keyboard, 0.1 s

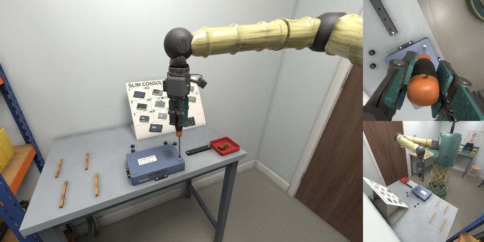R -7 246 520, 0 100 2, -31 1 -95, 30. Base. Camera 472, 0 44 90, 100 -1 0

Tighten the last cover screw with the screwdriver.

> f4 q4 x8
